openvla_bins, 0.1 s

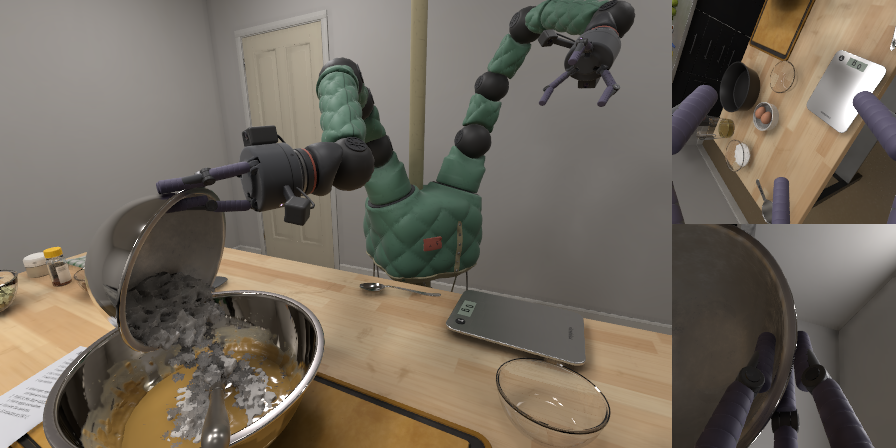R -184 -35 382, -83 22 -51, 38 -46 -81, 15. L 448 -254 653, -59 74 -33, -40 9 91, 102. Camera 1311, -5 -95 -29

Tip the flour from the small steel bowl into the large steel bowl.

135 130 128 129 123 136 0 128 128 128 128 128 128 255
